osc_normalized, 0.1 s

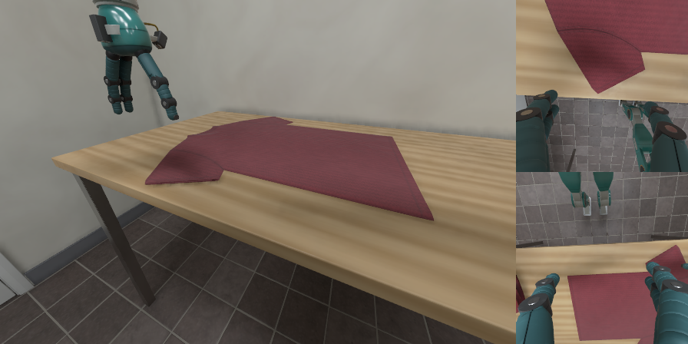R 374 65 299, 0 0 -100, 0 100 0, 125, tips 0 -71 147, 12 71 148, -12 71 148. L 428 398 156, -1 0 -100, 0 -100 0, 125, tips 0 71 147, 12 -71 148, -12 -71 148. Base. Head 26 29. Camera 187 40 218, 79 38 -48, 43 -90 0

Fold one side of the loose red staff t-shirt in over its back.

[0.046, -0.045, -0.025, 0.000, 0.000, 0.000, -0.94, 0.000, 0.000, 0.000, 0.000, 0.000, 0.000, 0.000, 0.000, 0.000, 0.000, 0.003, -0.017, 0.000, 0.000, 0.000, -0.74, 0.000, -0.073, 0.019, 0.000, 0.055, 0.017, 0.000, 0.055, 0.017, 0.000, 0.000, 0.000, 0.000, 0.000]
